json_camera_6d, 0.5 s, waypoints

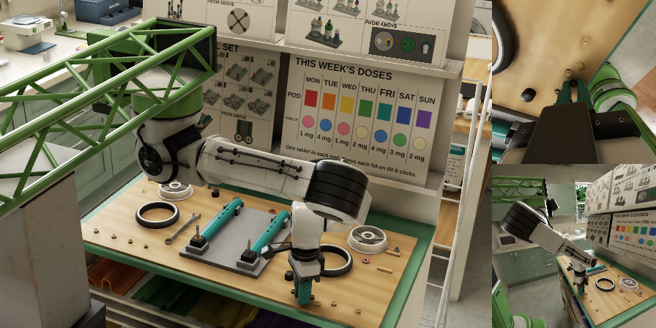R 136 318 1596, 0 88 47, 24 46 -86, 15. Base. Camera 1059, 1 -88 -47
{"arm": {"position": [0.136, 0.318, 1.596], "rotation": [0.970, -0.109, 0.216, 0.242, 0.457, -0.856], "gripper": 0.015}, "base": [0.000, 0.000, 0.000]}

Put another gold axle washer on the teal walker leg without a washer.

{"arm": {"position": [0.017, 0.172, 1.652], "rotation": [0.970, -0.110, 0.216, 0.242, 0.456, -0.856], "gripper": 0.000}, "base": [0.000, 0.000, 0.000]}
